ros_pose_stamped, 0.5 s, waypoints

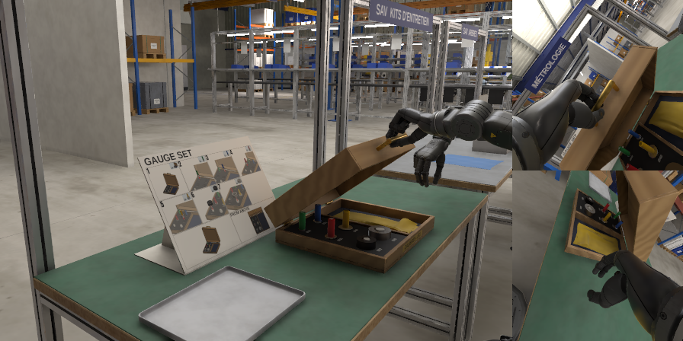R 386 75 114, 0 1 -100, 53 85 1, 34, tips 15 22 124, 23 71 125, 6 72 125, -10 40 66, -21 39 60. L 445 394 284, 70 -11 -71, -53 58 -62, 0, tips 18 -45 122, 22 -62 124, 6 -49 123, -10 -43 56, -22 -42 51. Base. Camera 208 1539 473, 48 -85 -23, -87 -49 0
right_pose: {position: {x: 0.3862, y: 0.0748, z: 0.1136}, orientation: {x: -0.274, y: -0.962, z: -0.003, w: 0.000}}
right_gripper: {position: 0.0344}
right_thumb: {thumb_x: 0.0152, thumb_y: 0.0221, thumb_z: 0.1242}
right_index: {index_x: 0.0235, index_y: 0.0711, index_z: 0.1255}
right_middle: {middle_x: 0.0062, middle_y: 0.0718, middle_z: 0.1252}
right_ring: {ring_x: -0.0098, ring_y: 0.0404, ring_z: 0.0661}
right_little: {little_x: -0.0214, little_y: 0.0392, little_z: 0.0599}
left_pose: {position: {x: 0.4452, y: 0.3943, z: 0.2837}, orientation: {x: -0.402, y: 0.831, z: -0.220, w: 0.314}}
left_gripper: {position: 0.0000}
left_thumb: {thumb_x: 0.0176, thumb_y: -0.0449, thumb_z: 0.1221}
left_index: {index_x: 0.0223, index_y: -0.0617, index_z: 0.1237}
left_middle: {middle_x: 0.0058, middle_y: -0.0487, middle_z: 0.1231}
left_ring: {ring_x: -0.0097, ring_y: -0.0426, ring_z: 0.0557}
left_little: {little_x: -0.0217, little_y: -0.0415, little_z: 0.0507}
base: {forward: 0.0000, left: 0.0000, turn_left: 0.000}

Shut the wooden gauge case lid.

right_pose: {position: {x: 0.3858, y: 0.0752, z: 0.1136}, orientation: {x: -0.274, y: -0.962, z: -0.003, w: 0.000}}
right_gripper: {position: 0.0342}
right_thumb: {thumb_x: 0.0153, thumb_y: 0.0222, thumb_z: 0.1242}
right_index: {index_x: 0.0235, index_y: 0.0714, index_z: 0.1254}
right_middle: {middle_x: 0.0067, middle_y: 0.0725, middle_z: 0.1252}
right_ring: {ring_x: -0.0098, ring_y: 0.0405, ring_z: 0.0659}
right_little: {little_x: -0.0212, little_y: 0.0393, little_z: 0.0595}
left_pose: {position: {x: 0.3773, y: 0.4060, z: 0.1904}, orientation: {x: -0.403, y: 0.842, z: -0.207, w: 0.292}}
left_thumb: {thumb_x: 0.0146, thumb_y: -0.0569, thumb_z: 0.1171}
left_index: {index_x: 0.0226, index_y: -0.0560, index_z: 0.1221}
left_middle: {middle_x: 0.0058, middle_y: -0.0436, middle_z: 0.1200}
left_ring: {ring_x: -0.0097, ring_y: -0.0422, ring_z: 0.0558}
left_little: {little_x: -0.0214, little_y: -0.0416, little_z: 0.0507}
